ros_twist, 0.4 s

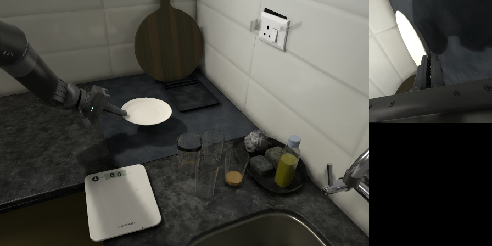R 471 -499 934, 0 -83 -55, 1 55 -83, 4. Camera -364 -365 1488, 75 -32 -58, -38 -92 1

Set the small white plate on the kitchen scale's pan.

twist: {linear: {x: -0.010, y: 0.195, z: 0.027}, angular: {x: 0.00, y: 0.01, z: -0.30}}
gripper: {position: 0.000}
